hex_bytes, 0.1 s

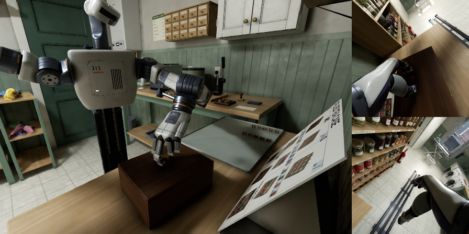R -495 21 318, 0 100 0, -57 0 -82, 96, tips 15 -12 123, 21 106 124, 4 106 125, -13 107 122, -28 104 102. L -30 265 415, -1 100 -1, 55 1 83, 28, tips 15 -26 125, 24 -69 125, 7 -68 125, -10 -41 59, -22 -41 53. Base. Camera 376, 0 32 95, 100 1 0

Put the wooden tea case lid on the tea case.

8008008008008008000008008008008008008008008008008008008008008008007FE8007F0800800800B318008008008008008008008008008018108047FE7EF815800800800
